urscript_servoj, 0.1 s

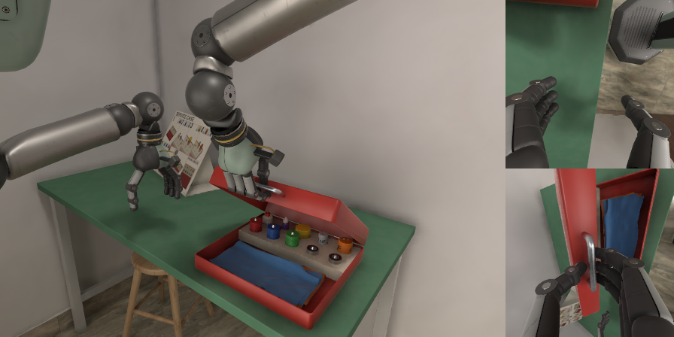R joints 86 17 -116 120 -73 -53 8, 482 -53 248, 60 6 -80, -80 -8 -60, 8, tips 0 -13 145, 23 13 147, 0 13 146, -23 12 147. L joints -5 -6 10 112 -18 -107 11, 417 254 144, 0 0 -100, -100 -8 0, 99, tips 0 59 145, 23 -57 147, 0 -58 147, -23 -58 147. Torso joints 922. Base. Camera 20 -442 481, 71 63 -31, 67 -74 2
servoj([1.5003, 0.2993, -2.0221, 2.0979, -1.2773, -0.9319, 0.1403]) # right
rq_move(238) # right
set_thumb([0.000, -0.013, 0.145]) # right
set_index([0.023, 0.013, 0.147]) # right
set_middle([0.000, 0.013, 0.146]) # right
set_ring([-0.023, 0.012, 0.147]) # right
servoj([-0.0958, -0.1035, 0.1791, 1.9588, -0.3098, -1.8598, 0.1866]) # left
rq_move(55) # left
set_thumb([0.000, 0.059, 0.145]) # left
set_index([0.023, -0.057, 0.147]) # left
set_middle([0.000, -0.058, 0.147]) # left
set_ring([-0.023, -0.058, 0.147]) # left
set_torso([0.922])
set_base([0.000, 0.000, 0.0000])

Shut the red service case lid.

servoj([1.4470, 0.2788, -2.0574, 2.0905, -1.2775, -0.9953, 0.1707]) # right
rq_move(240) # right
set_index([0.023, 0.012, 0.147]) # right
set_middle([0.000, 0.012, 0.146]) # right
set_ring([-0.023, 0.011, 0.147]) # right
rq_move(54) # left
set_middle([0.000, -0.057, 0.147]) # left
set_ring([-0.023, -0.057, 0.147]) # left
set_base([0.000, 0.000, -0.0003])
